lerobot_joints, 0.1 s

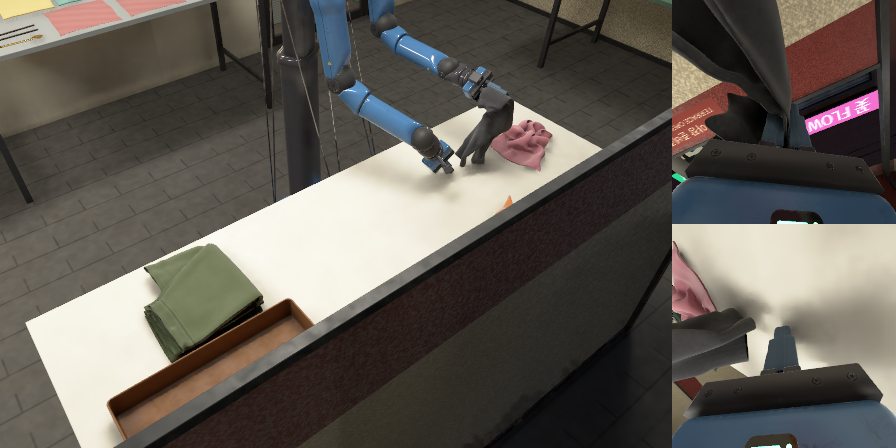R joints 7 1 71 39 -58 -168, 496 -145 20, 37 50 -79, -46 -63 -62, 0. L joints -28 5 85 160 0 164, 614 -69 286, 88 -47 -1, 39 71 59, 10. Torso joints 826. Base. Camera 698 -1733 1246, -26 67 -69, 93 36 0
{"right_j1.pos": 6.8, "right_j2.pos": 1.3, "right_j3.pos": 70.8, "right_j4.pos": 39.4, "right_j5.pos": -57.7, "right_j6.pos": -167.9, "right_grip.pos": 0, "left_j1.pos": -28.0, "left_j2.pos": 4.5, "left_j3.pos": 84.5, "left_j4.pos": 159.7, "left_j5.pos": -0.3, "left_j6.pos": 164.5, "left_grip.pos": 10, "t1.pos": 826.5, "forward.pos": 0.0, "left.pos": 0.0, "turn_left.pos": 0.0}

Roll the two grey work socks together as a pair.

{"right_j1.pos": 9.4, "right_j2.pos": -1.9, "right_j3.pos": 77.7, "right_j4.pos": 39.0, "right_j5.pos": -62.1, "right_j6.pos": -166.3, "right_grip.pos": 15, "left_j1.pos": -28.0, "left_j2.pos": 4.4, "left_j3.pos": 84.7, "left_j4.pos": 159.3, "left_j5.pos": -0.1, "left_j6.pos": 164.7, "left_grip.pos": 10, "t1.pos": 826.5, "forward.pos": 0.0, "left.pos": -0.1, "turn_left.pos": 0.0}
